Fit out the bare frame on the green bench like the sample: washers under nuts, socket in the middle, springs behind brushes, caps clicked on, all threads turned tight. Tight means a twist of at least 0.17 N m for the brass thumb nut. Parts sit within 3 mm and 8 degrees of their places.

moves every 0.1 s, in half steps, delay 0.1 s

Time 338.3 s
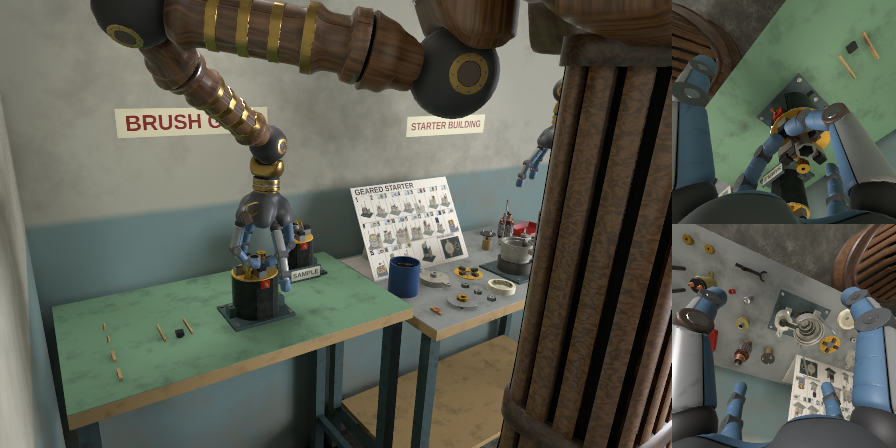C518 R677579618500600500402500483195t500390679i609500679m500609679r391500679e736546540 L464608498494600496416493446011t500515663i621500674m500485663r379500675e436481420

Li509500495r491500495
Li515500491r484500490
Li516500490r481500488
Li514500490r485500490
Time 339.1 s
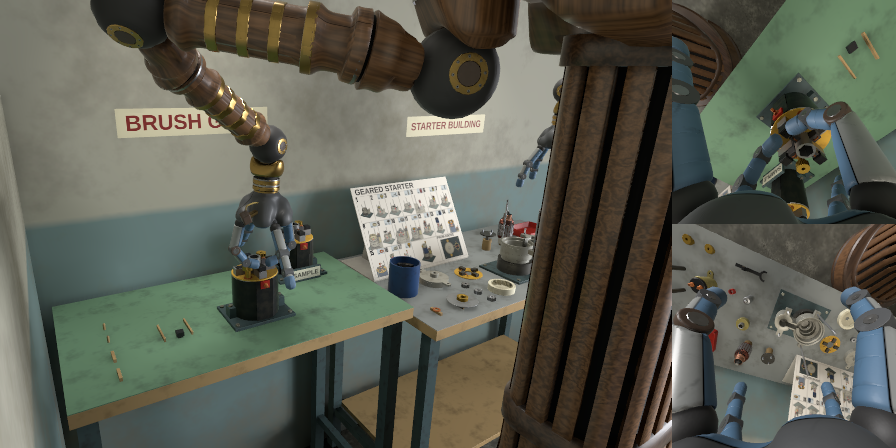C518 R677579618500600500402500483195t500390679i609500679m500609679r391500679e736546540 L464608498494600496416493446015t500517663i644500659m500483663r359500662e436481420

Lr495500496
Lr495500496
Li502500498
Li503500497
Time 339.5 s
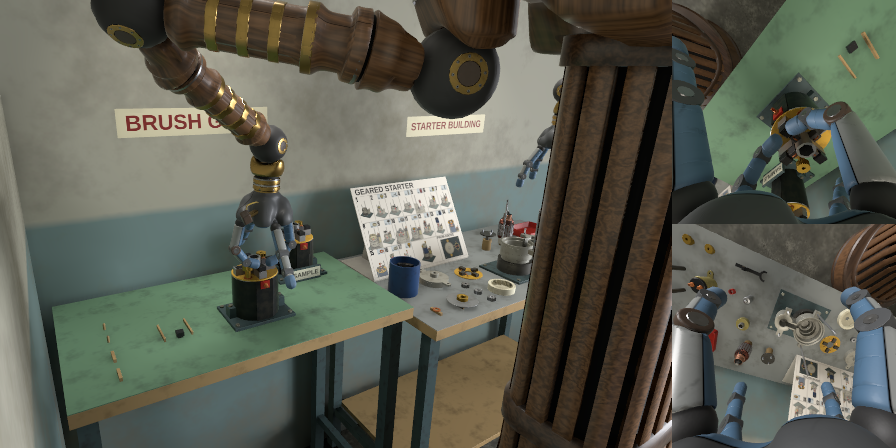C518 R677579618500600500402500483195t500390679i609500679m500609679r391500679e736546540 L464608498494600496416493446015t500517663i644500660m500483663r355500659e436481420

L499490497t500506500m500494500
L498474496t500507500m500493500
L480468486
L449472472501502498500e510470456
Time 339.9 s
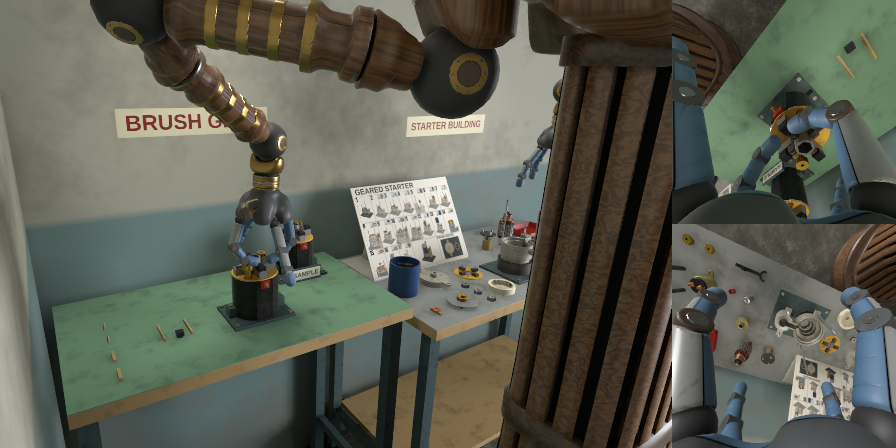C518 R677579618500600500402500483195t500390679i609500679m500609679r391500679e736546540 L464606498494600496416493446023t500521663i644500660m500479662r354500657e437479419

L419486462502504497500e512476440
L403506453502504497500e510498436
L400524451502506497500e506518441
L403536451502506497500e503530449
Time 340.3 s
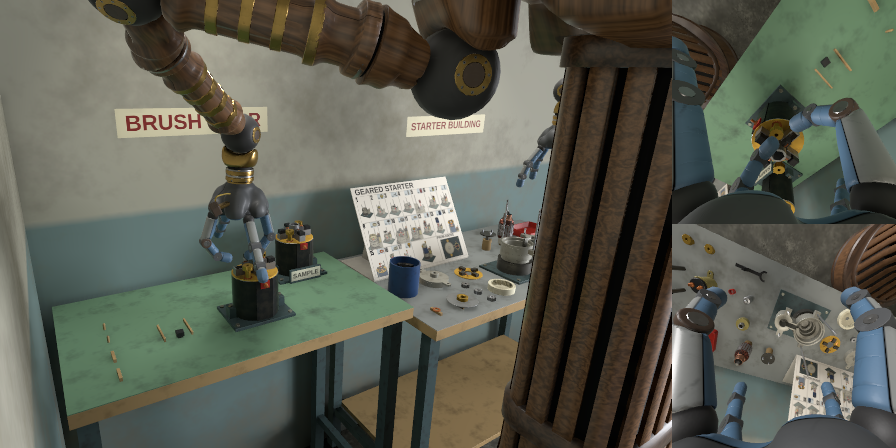C518 R677579618500600500402500483195t500390679i609500679m500609679r391500679e736546540 L448603491496600497415495448028t500524663i644500660m500476663r354500657e439475407

L408546454502506497500e501538460
L413556457502506497500e499546470
L426562464504506498500e497552483
L446566473503504499500
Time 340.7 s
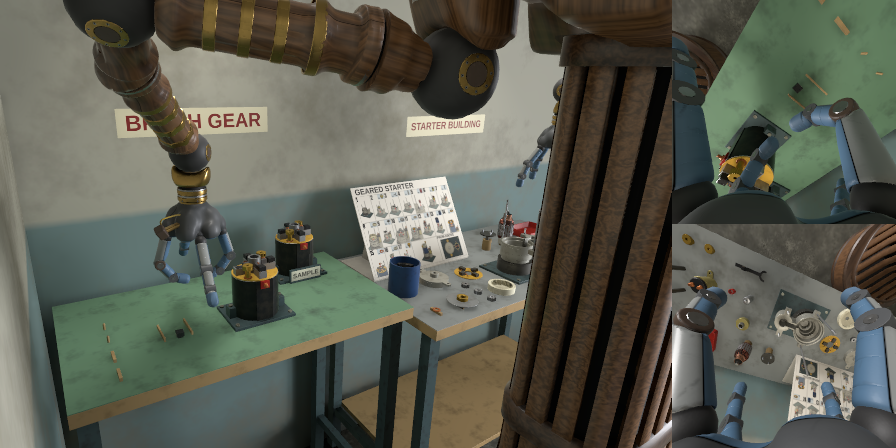C518 R677579618500600500402500483195t500390679i609500679m500609679r391500679e736546540 L428613482500600499412499452028t500524663i644500660m500476663r354500657e439483398

L469560481
L487544491
L498526499
L503516499
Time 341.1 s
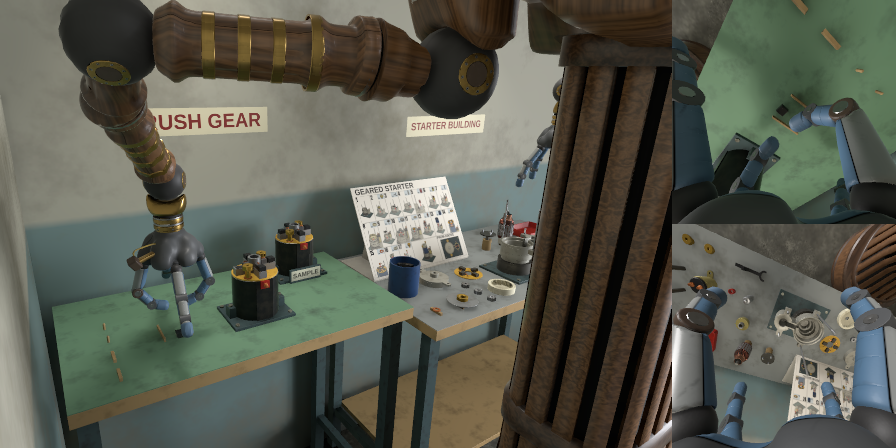C518 R677578618500600500402500483195t500390679i609500679m500609679r391500679e736546540 L419626478501600500411501454028t500524663i644500660m500476663r354500657e438493396

L503508499
L501502498500500500500
hold
hold
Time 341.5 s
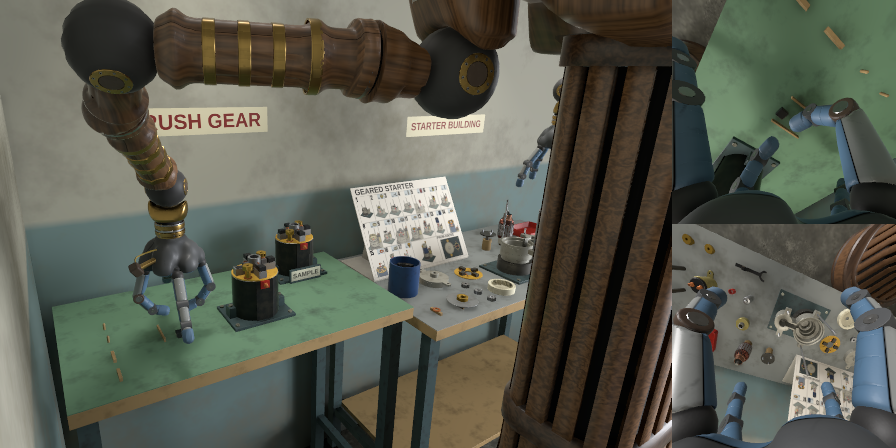C518 R677579618500600500402500483195t500390679i609500679m500609679r391500679e736546540 L420628478500600500411500454028t500524663i644500660m500476663r354500657e438495397

hold
hold
hold
L503498499
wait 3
L501514498
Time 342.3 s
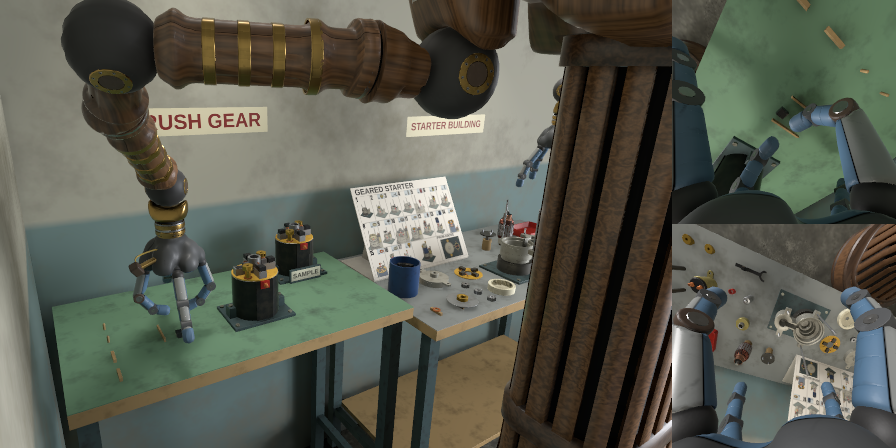C518 R677579618500600500402500483195t500390679i609500679m500609679r391500679e736546540 L420628478500600500411500454028t500524663i644500660m500476663r354500657e438495397

L503530499
L502546501e494532515
L501552503e496534517
L502544501e499542509
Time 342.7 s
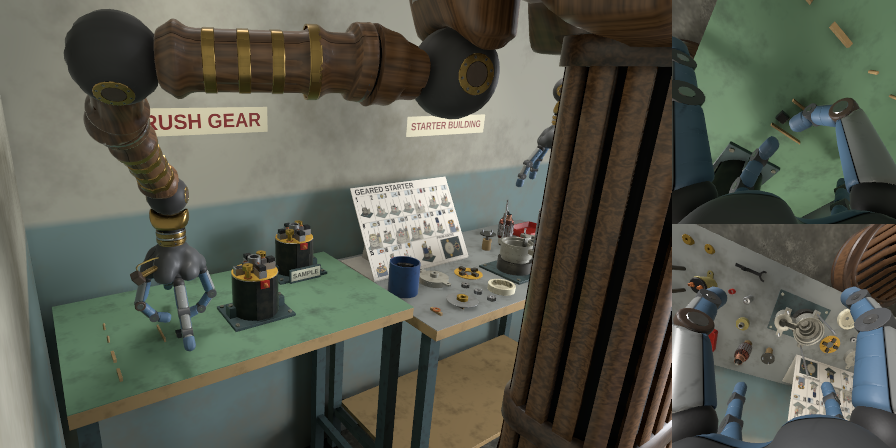C518 R677579618500600500402500483195t500390679i609500679m500609679r391500679e736546540 L420634478500600500411500454028t500524663i644500660m500476663r354500657e438499398

L501528498t500497500i502500498m500502500e502538497
Lt500495500m500505500
L502502497t500495500
Lt500495500i503500497m500505500
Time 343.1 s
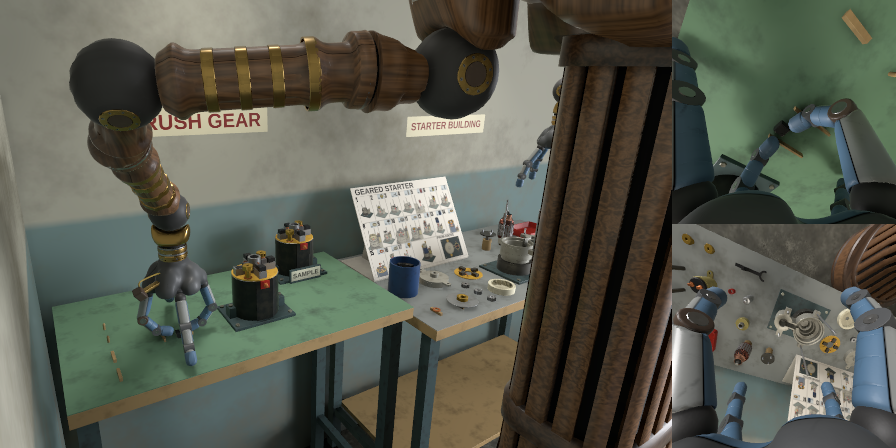C518 R677579618500600500402500483195t500390679i609500679m500609679r391500679e736546540 L420641478500600500411500454024t500521663i643500661m500478663r354500657e438506399

Lt500495500m500505500
Lt500495500m500505500
Lt500495500m500505500
Lt500499499m500501499
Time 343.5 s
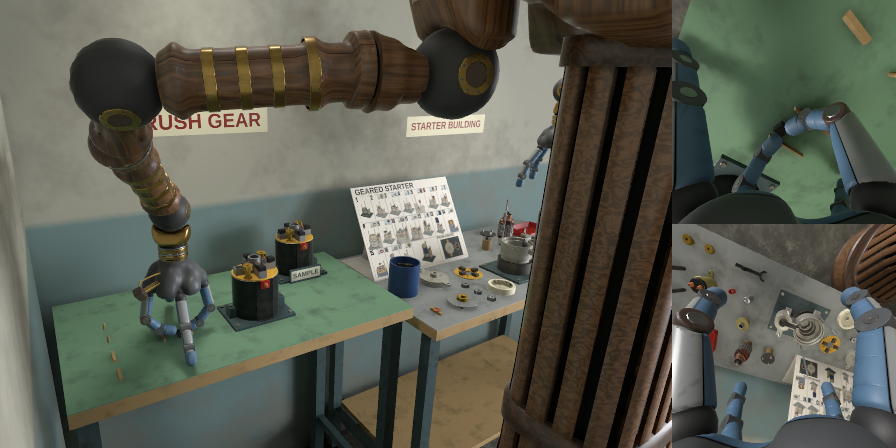C518 R677579618500600500402500483195t500390679i609500679m500609679r391500679e736546540 L420641478500600500411500454013t500515663i642500661m500483663r354500657e438506398

Lt500498497i502500498m500504496r504500503
Lt500497496i498500502m500505495r507500506
Lt500497498i495500504m500505497r508500506
Li494500505r508500506
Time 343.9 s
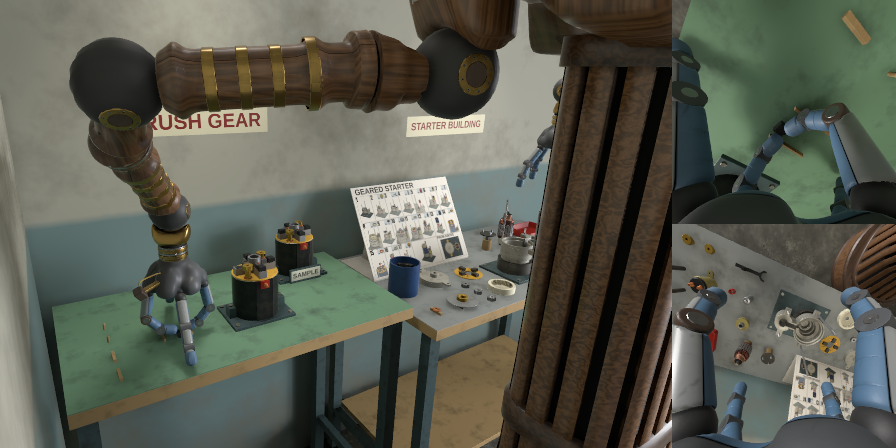C518 R677579618500600500402500483195t500390679i609500679m500609679r391500679e736546540 L420641478500600500411500454011t500515662i641500662m500484662r357500660e438506398

Li494500504r508500506
Li495500504r508500505
Li496500503r508500505
Li495500503r508500505
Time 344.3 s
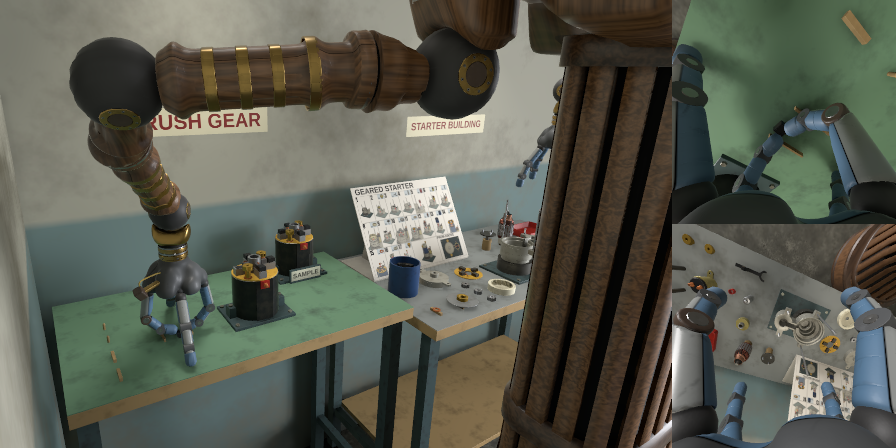C518 R677579618500600500402500483195t500390679i609500679m500609679r391500679e736546540 L420641478500600500411500454011t500515662i634500668m500484662r367500667e438506398

L501490498i499500501r507500504
L501476498500496500500r507500504
L500454500500486500500i498500501
L503436502500474500500i499500500r503500502e500460493
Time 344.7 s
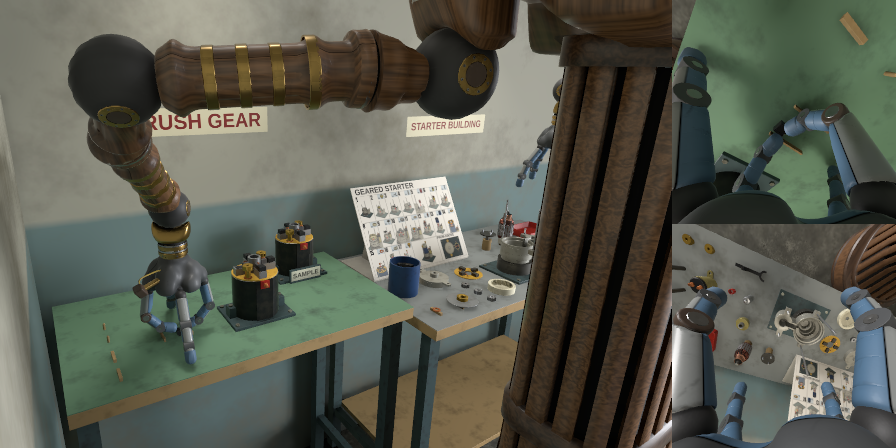C518 R677579618500600500402500483195t500390679i609500679m500609679r391500679e736546540 L420639478500600500412500453011t500515663i632500669m500484663r376500672e438504398

L508418506498450499500e502446494
L515410510497428498500i498500501e502446497
L520408516497416498500i495500503e502448504
L529410522496414499500e502446511
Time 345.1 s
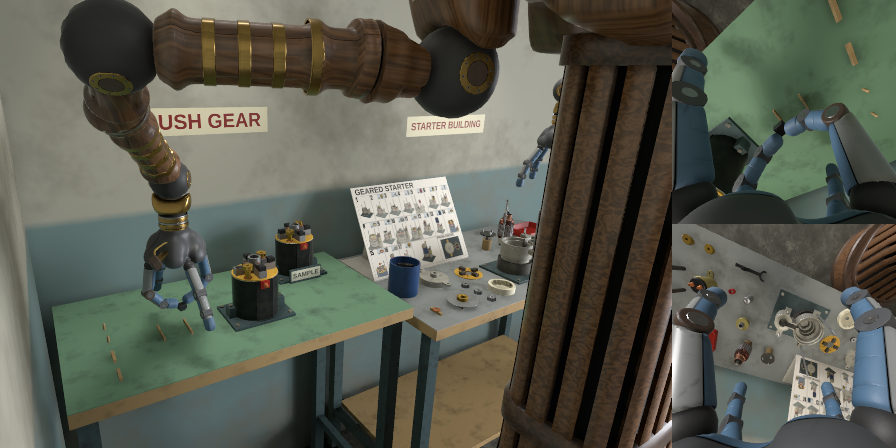C518 R677579618500600500402500483195t500390679i609500679m500609679r391500679e736546540 L422622480500600499434500425011t500515663i630500670m500484663r378500674e439493396

L539420532496418499500e500450522
L546430539496420499500i497500501e497458532
L553446543496422499500e496462541
L559462548496424499500i497500501e494476552
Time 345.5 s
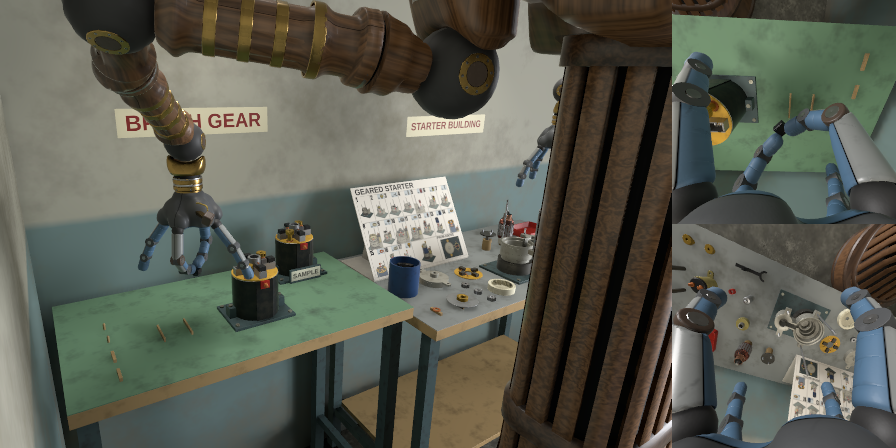C518 R677578618500600500402500483195t500390679i609500679m500609679r391500679e736546540 L430604486501600497492497400011t500515663i624500673m500484663r379500674e439482399

L562478552496428499500e492486555
L563496553496438499500e489500565
L558514547497452501500
L537528528500474500500
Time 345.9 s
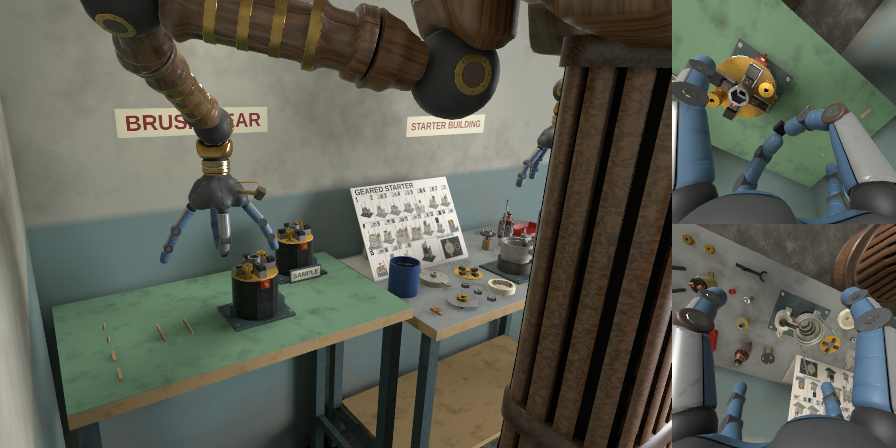C518 R677579618500600500402500483195t500390679i609500679m500609679r391500679e736546540 L443599498503600494544493410011t500515663i622500674m500484663r379500674e438478411

L515532510
L504524501
L501512498
L499504497500500500500
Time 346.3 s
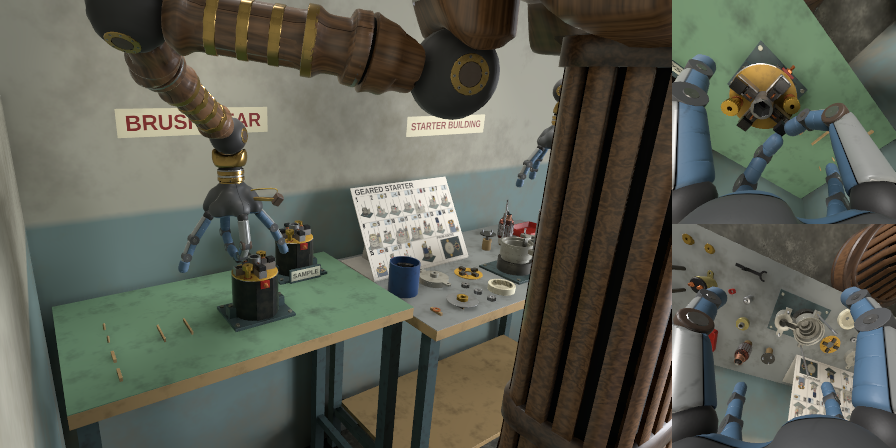C518 R677579618500600500402500483195t500390679i609500679m500609679r391500679e736546540 L448605502504600494554493416011t500515663i622500674m500484663r379500674e436483416

hold
hold
hold
hold
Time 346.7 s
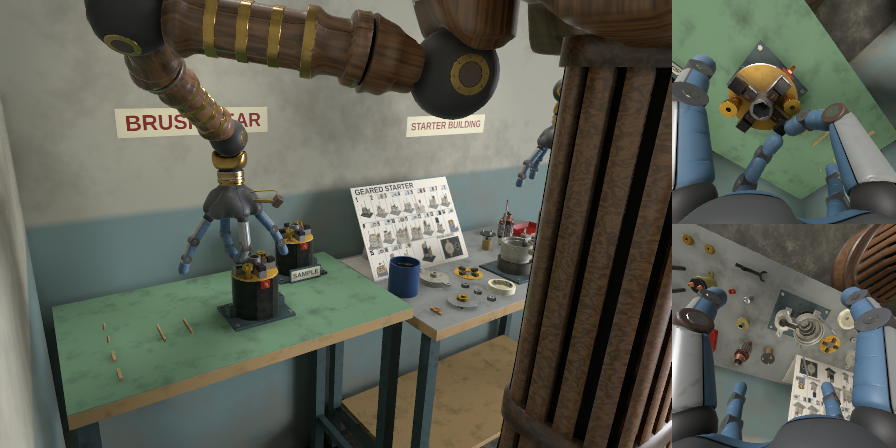C518 R677579618500600500402500483195t500390679i609500679m500609679r391500679e736546540 L448606502504600494554493416011t500515663i622500674m500484663r379500674e436483416

hold
hold
L499500494
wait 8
L502502501492498504500
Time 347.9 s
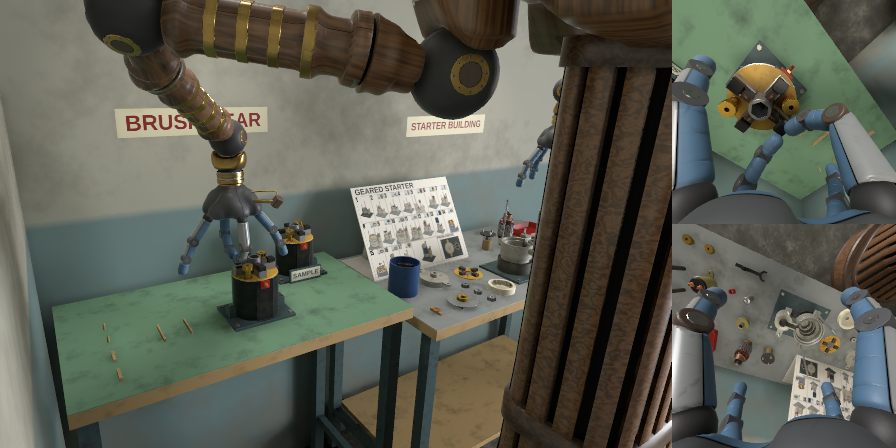C518 R677579618500600500402500483195t500390679i609500679m500609679r391500679e736546540 L448606502504600494554493416011t500515663i622500674m500484663r379500674e436483416

L503506502487496508500
L505510503491498506500
L503510499495498504500e499500526
hold
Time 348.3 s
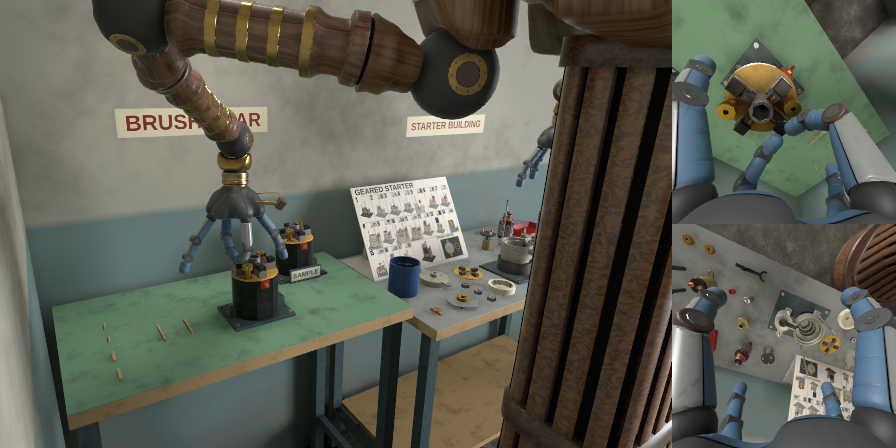C518 R677579618500600500402500483195t500390679i609500679m500609679r391500679e736546540 L448608502500599488556490417011t500515663i622500674m500484663r379500674e436483422

L501500496500500500500
hold
hold
Lm500504498
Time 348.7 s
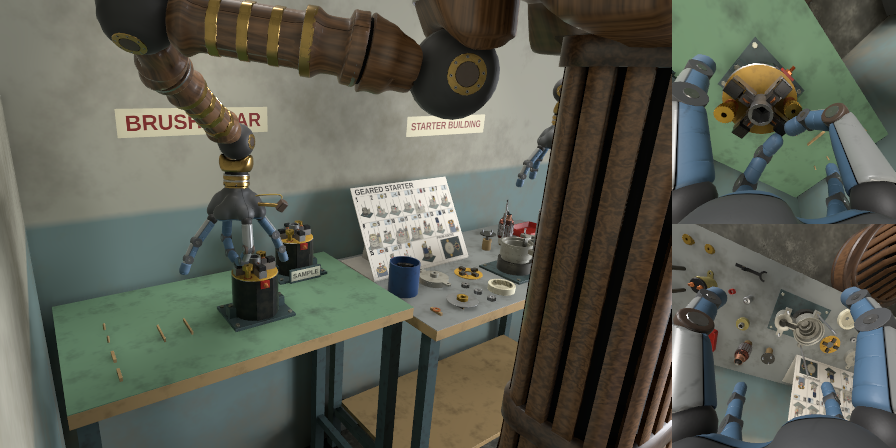C518 R677579618500600500402500483195t500390679i609500679m500609679r391500679e736546540 L448608502500599487556489418011t500515663i622500674m500484663r379500674e436482424

Lt500499499m500501499
Lt500501500m500499500
Lt500502500
Lm500498500
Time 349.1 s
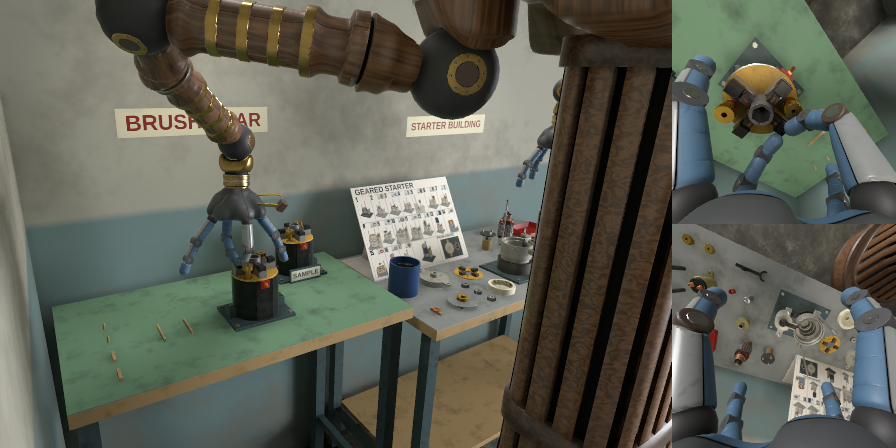C518 R677579618500600500402500483195t500390679i609500679m500609679r391500679e736546540 L448608502500599487556489418011t500515663i622500674m500484663r379500674e436483424

Lt500502500i507500496m500499500r493500496
Li514500492r485500491
Li516500490r482500488
L498500499i514500490r484500489
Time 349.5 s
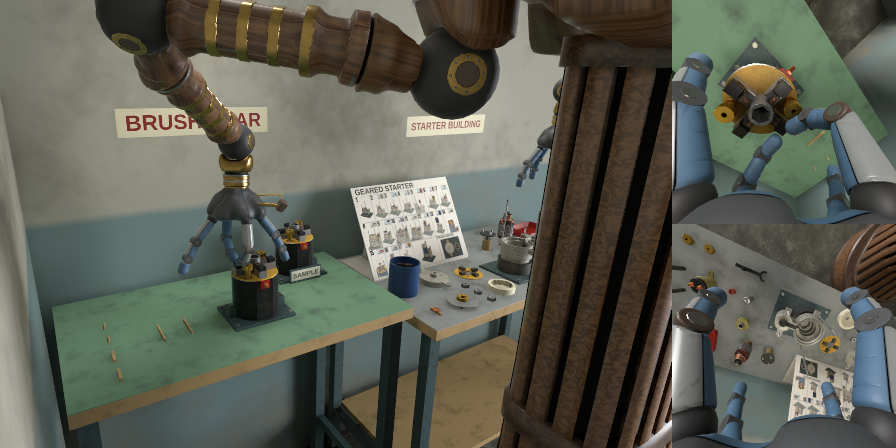C518 R677579618500600500402500483195t500390679i609500679m500609679r391500679e736546540 L448608502500599487556489418015t500517663i628500671m500483663r373500671e436483424

Li511500491r489500491
Li508500493
L501498498i505500496r498500498
Li503500498r495500496
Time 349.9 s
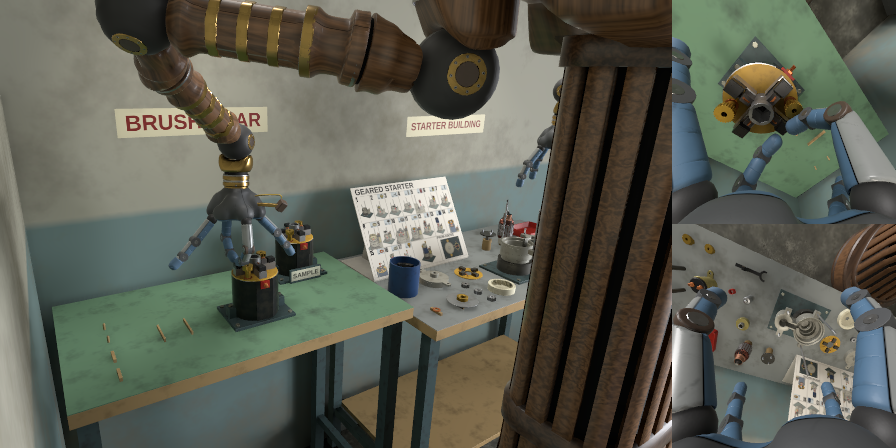C518 R677579618500600500402500483195t500390679i609500679m500609679r391500679e736546540 L448608502500599487556489418015t500517663i643500660m500483663r358500661e436483424

Lr495500496
Lr495500496
hold
hold
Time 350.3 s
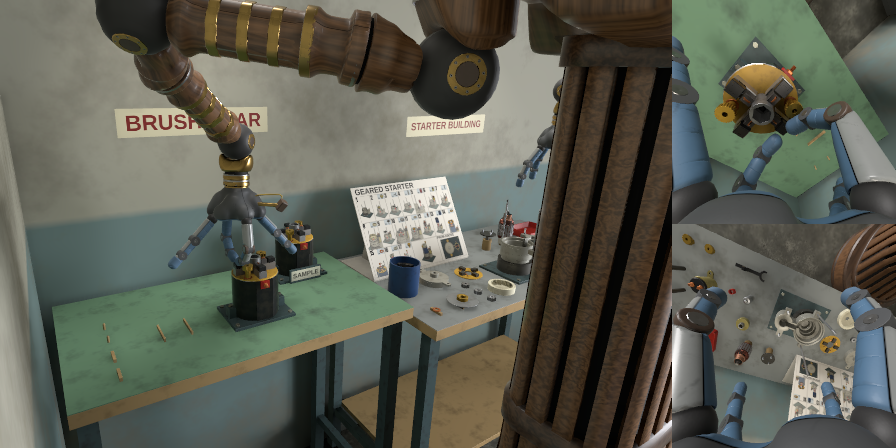C518 R677579618500600500402500483195t500390679i609500679m500609679r391500679e736546540 L448608502500599487556489418015t500517663i646500657m500483663r355500658e436483424

L499486497499500497500
L498472499495500494500
L498464503490498486500
L498462506486498478500
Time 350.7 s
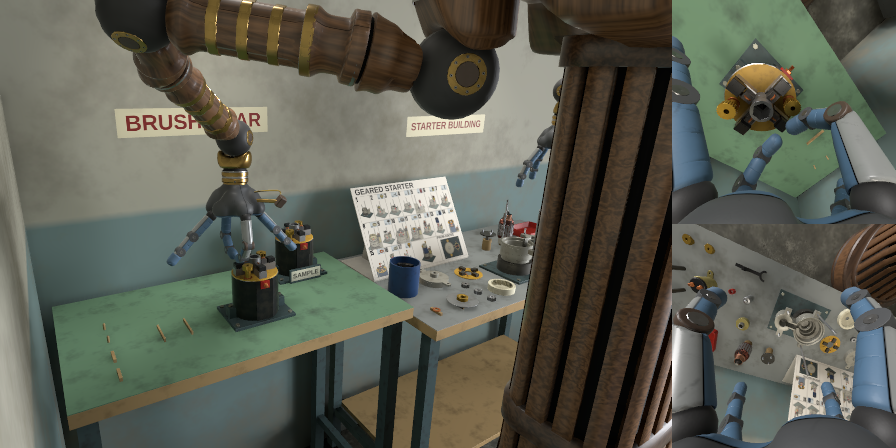C518 R677579618500600500402500483195t500390679i609500679m500609679r391500679e736546540 L448605502502599485556487418015t500517663i646500658m500483663r354500657e436481424

L498468503486500481500e500502529
L499476502490500486500
L500484500
L501490498
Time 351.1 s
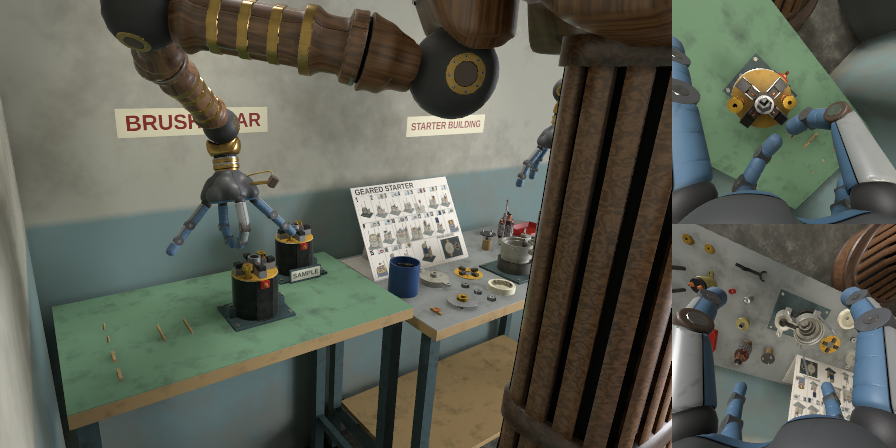C518 R677579618500600500402500483195t500390679i609500679m500609679r391500679e736546540 L448599503515596477554472420015t500517663i646500658m500483663r354500657e436481427

L499494497498500499500
L499498497
hold
hold
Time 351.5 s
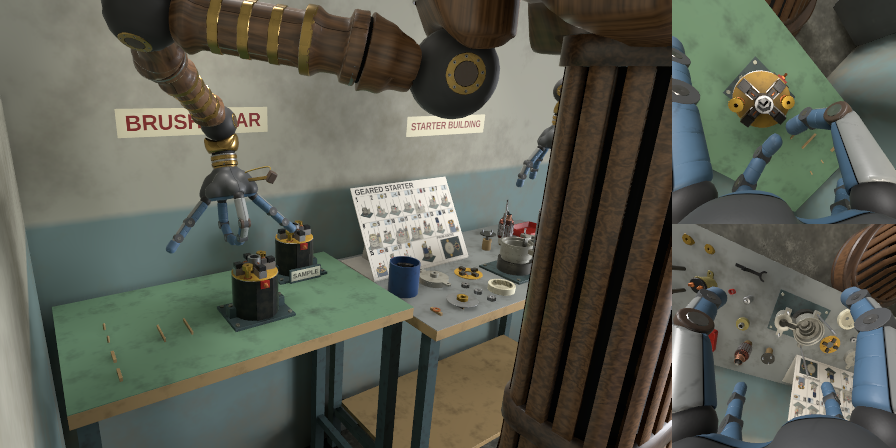C518 R677579618500600500402500483195t500390679i609500679m500609679r391500679e736546540 L448597503516596476553471421015t500517663i646500658m500483663r354500657e436481428

Li499500500r501500501
Lt500491502i486499511m500499506r515500512
Lt500476504i451498528m500491518r550498529
Lt500462500i416496532m499483524r585497533
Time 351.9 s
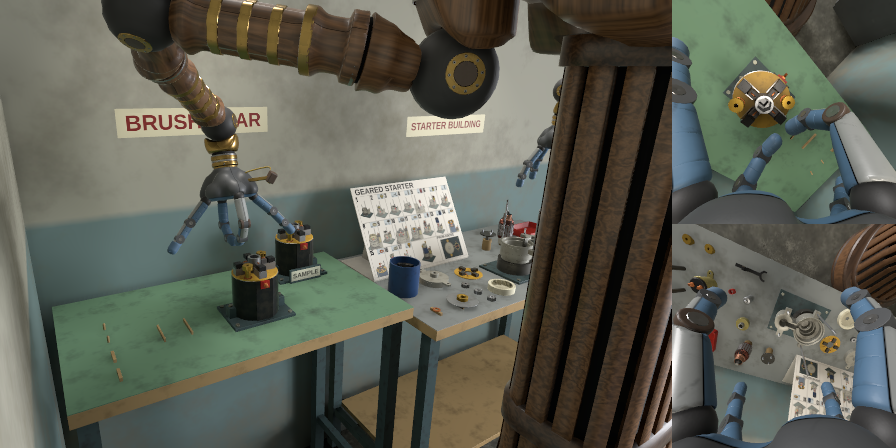C518 R677579618500600500402500483195t500390679i609500679m500609679r391500679e736546540 L448597503516596475553471421012t500513664i639500663m500482666r361500663e436481428

Lt500464494i405496522m499481520r594497521
Lt500475491i433497508m499493510r567498508
Lm500498503
Lt500498499i484499498m500511498r514500498
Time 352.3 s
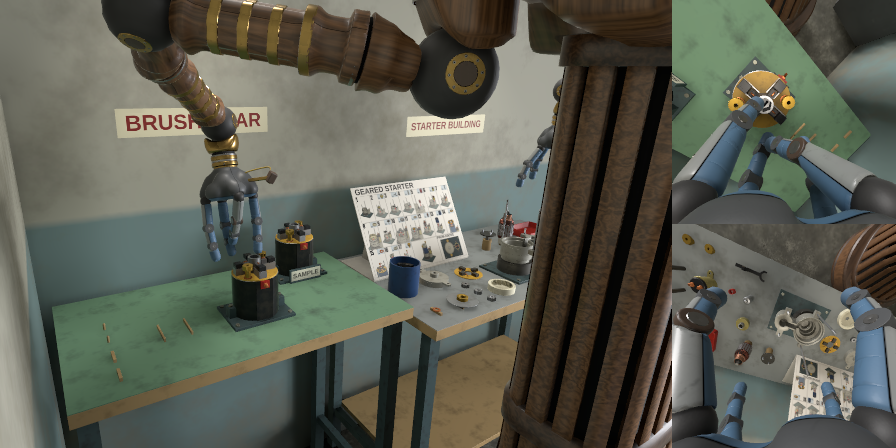C518 R677579618500600500402500483195t500390679i609500679m500609679r391500679e736546540 L448597503516596475553471421000t500473661i545495692m499463690r455497692e436481428

Lt500504503i487500495m500513493r513500495
Lt500509507i486502482m500515480r513502481
Lt500514511i490504459m501505460r507503460
Lt500521514i504504449m501495450r495503450
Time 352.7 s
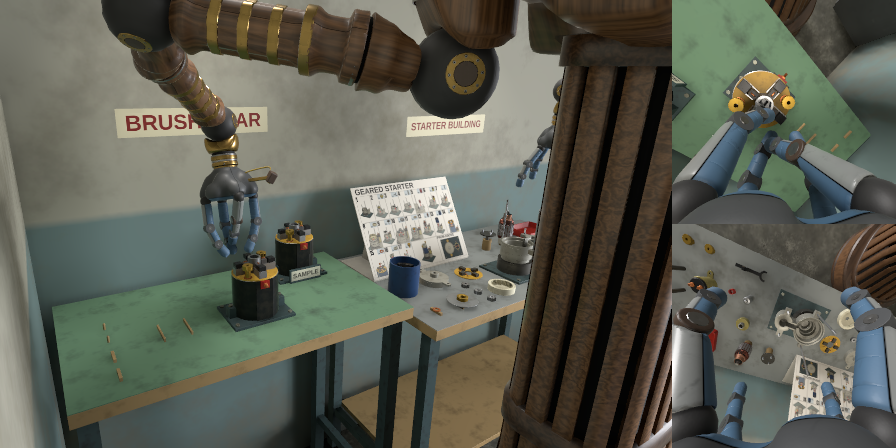C518 R677579618500600500402500483195t500390679i609500679m500609679r391500679e736546540 L448597503516596475553471421000t500474662i524496680m499471681r475498680e436481428

Lt500521515i510503463m501502457r489502461
Lt500521514i512501483m501504472
Lt500511506m500496491r495500494
Li504500496m500496496r497500498
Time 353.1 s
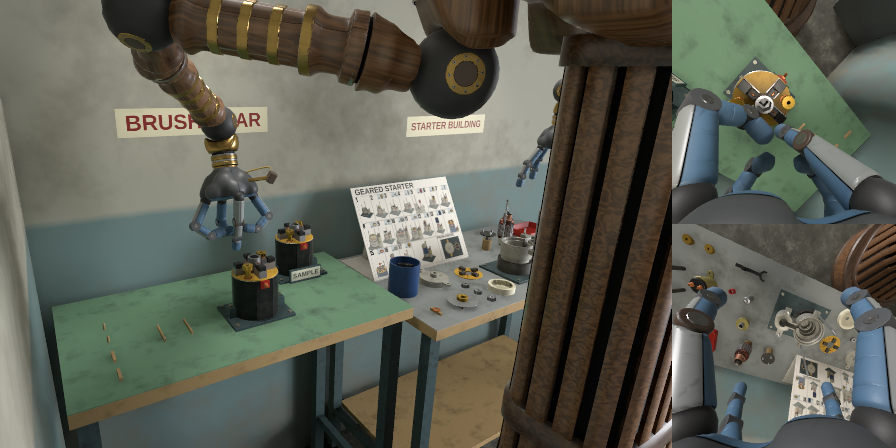C518 R677579618500600500402500483195t500390679i609500679m500609679r391500679e736546540 L448597503516596475553471421007t500495676i531500636m500468637r468500634e436481428

L501502498t500504502m500499496
L501516498m500500498r499500499
L499530497
L499532497
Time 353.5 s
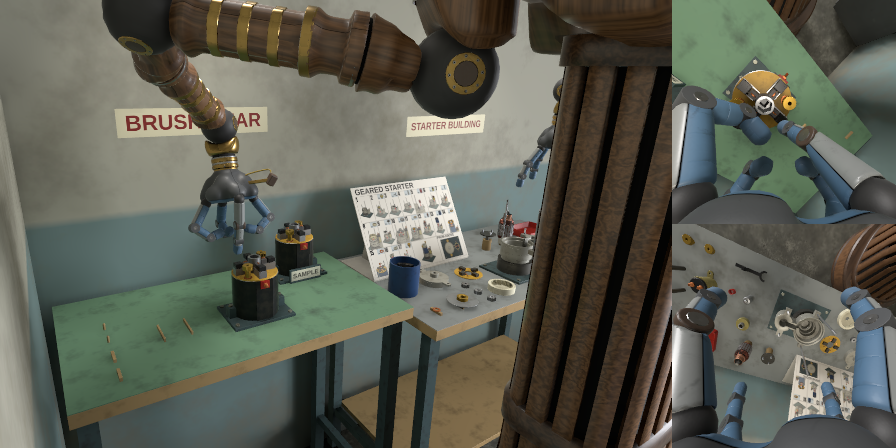C518 R677579618500600500402500483195t500390679i609500679m500609679r391500679e736546540 L448600503516596475553471421015t500500678i534500632m500466632r466500632e436482428

L499528497
L499522497e499512509
L500520500e499510512
L500526500
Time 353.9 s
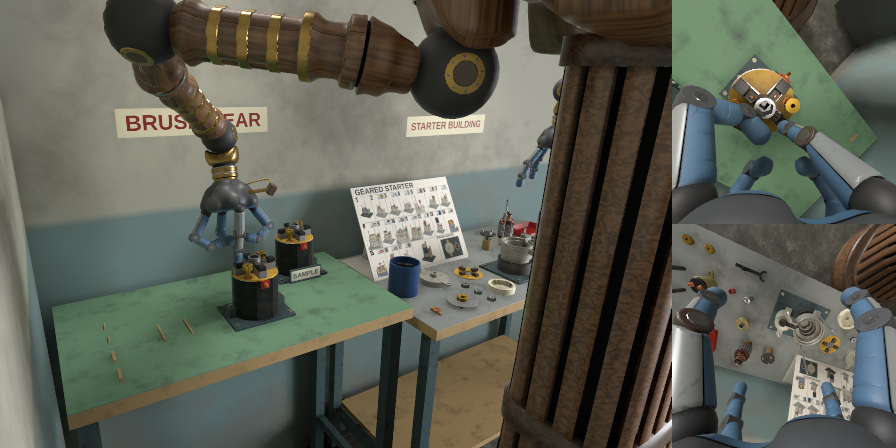C518 R677579618500600500402500483195t500390679i609500679m500609679r391500679e736546540 L448604503516595475553470421014t500500678i534500632m500466632r466500632e435486429

L497532501
L497532501
hold
Lt500499500
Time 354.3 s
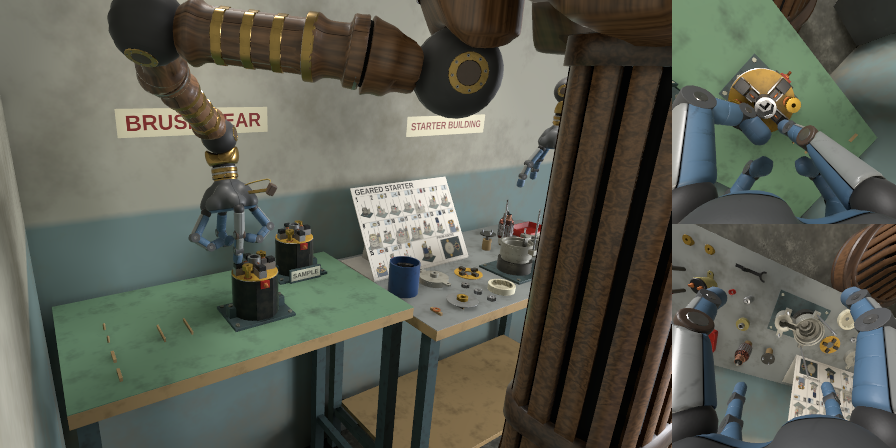C518 R678579618500600500402500483195t500390679i609500679m500609679r391500679e736546541 L448605504516595475553470421016t500501679i534500632m500466632r466500632e435487431

hold
L501530496
L501514496
L502496501t500498499
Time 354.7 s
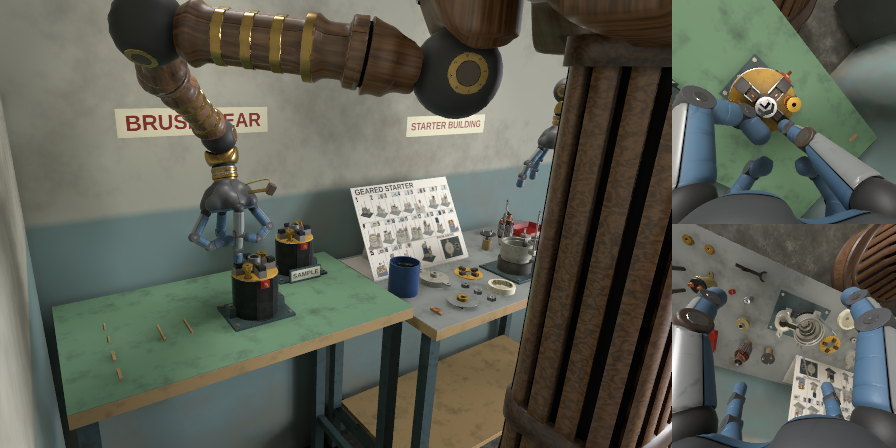C518 R678579618500600500402500483195t500390679i609500679m500609679r391500679e736546541 L448604504517595474553469421016t500501679i534500632m500466632r466500632e435487431

L506480519
L513468541e505480532
L519478557
L519498561t500501500
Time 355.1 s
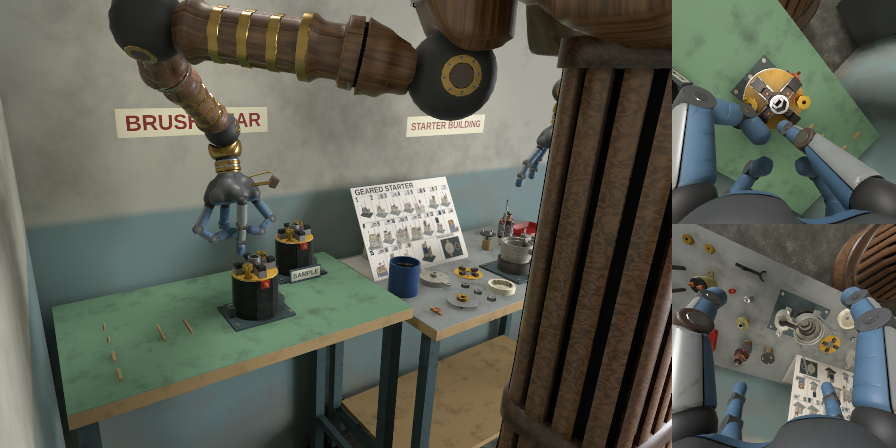C518 R677578618500600500402500483195t500390679i609500679m500609679r391500679e736546540 L449601510516596475553471421014t500499679i534500632m500466632r466500632e436485434

L510516538
L501526513
L497526498
L498522496
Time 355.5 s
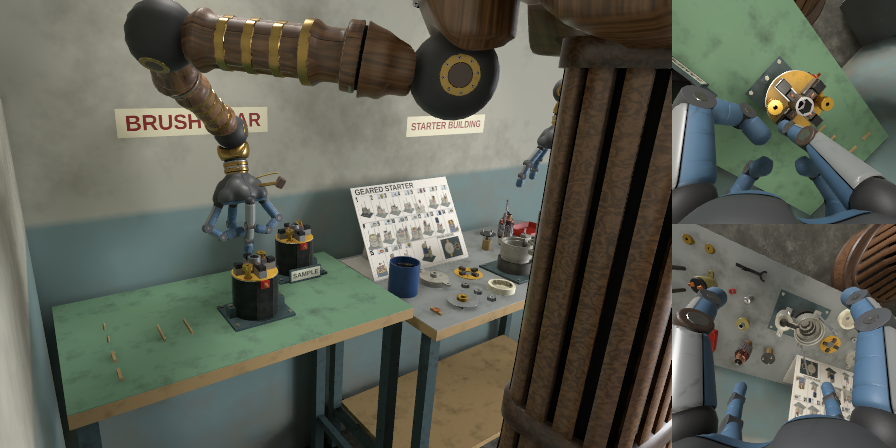C518 R677579618500600500402500483195t500390679i609500679m500609679r391500679e736546540 L451604518516595475553470421015t500500678i534500632m500466632r466500632e436489442

L498526496
L497532498
L497532498
Lt500499500
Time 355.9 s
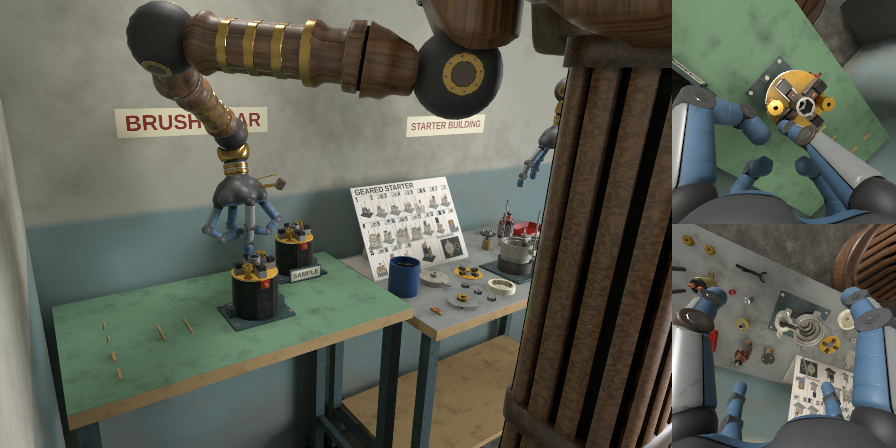C518 R678579617500600500402500483195t500390679i609500679m500609679r391500679e736546540 L451605518516595475553470421015t500501679i534500632m500466632r466500632e436490443

hold
hold
L498514496e500498500
L502496494e501484496
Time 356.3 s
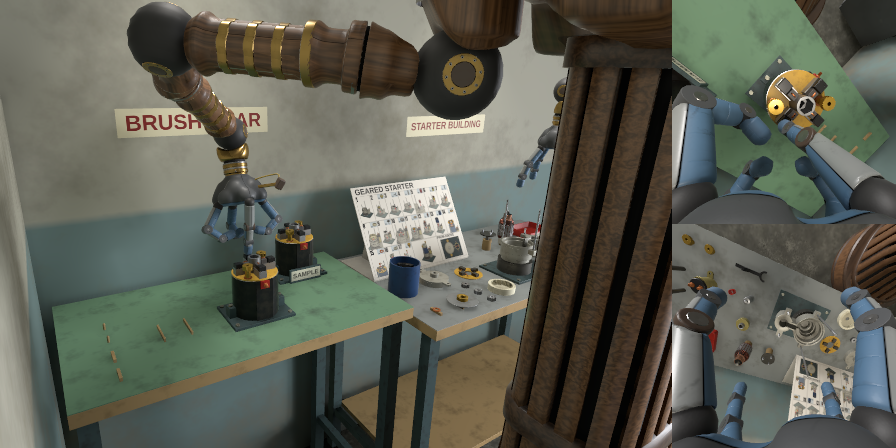C518 R678579618500600500402500483195t500390679i609500679m500609679r391500679e736546541 L451604518517595475553470421016t500501679i534500632m500466632r466500632e436491443

L522480489
L547466484
L565476479
L571498478e502490501
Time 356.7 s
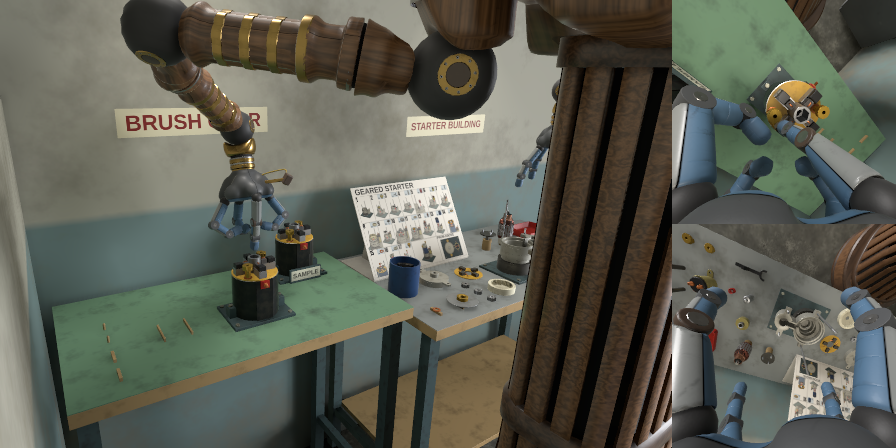C518 R677579618500600500402500483195t500390679i609500679m500609679r391500679e736546540 L457600517516596476553471421015t500500679i534500632m500466632r466500632e436486441

L545516487
L514526497
L498528499
L497524498
